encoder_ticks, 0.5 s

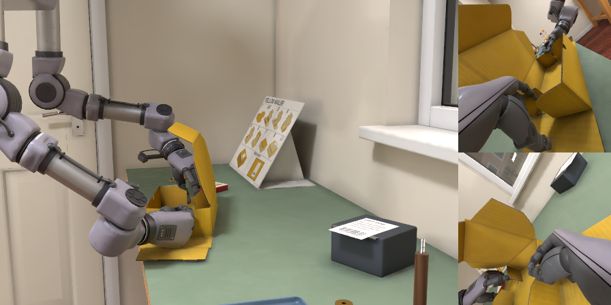R joints -8 6 63 114 -53 -28, 353 -74 863, 11 99 -2, 97 -11 -21, 0, tips 13 42 124, 20 48 123, 5 45 63, -12 43 56, -28 40 51. L joints -10 3 90 57 -55 -90, 389 149 836, 30 -17 -94, -39 87 -29, 50, tips 15 -2 125, 24 -90 126, 5 -44 74, -11 -40 66, -27 -38 59. Torso joints 724. Base. Camera 366 -1242 1180, 8 98 -16, 100 -9 -1
1958,2116,2765,3351,1440,1730,0,13,42,124,20,48,123,5,45,63,-12,43,56,-28,40,51,1934,2086,3076,2697,1417,1022,50,15,-2,125,24,-90,126,5,-44,74,-11,-40,66,-27,-38,59,724,0,0,2048

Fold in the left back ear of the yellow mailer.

1963,2115,2736,3352,1434,1725,0,17,58,118,20,37,118,5,45,63,-12,42,56,-27,40,51,1926,2036,3057,2727,1537,917,52,15,-2,124,25,-94,125,5,-44,74,-11,-39,66,-27,-38,59,723,0,0,2048
